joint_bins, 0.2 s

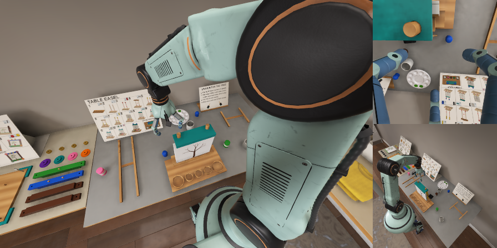R joints -25 11 109 -5 59 -35, 393 167 1106, -2 -5 -100, 46 88 -6, 96, tips 0 -56 146, 49 28 146, -49 28 147. Torso joints 318. Base. Head -17 53. Camera 40 188 1562, 58 -18 -79, -30 -96 0

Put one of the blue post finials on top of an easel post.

123 153 124 129 108 133 173 128 128 128 128 128 128 128 128 128 128 128 128 128 128 128
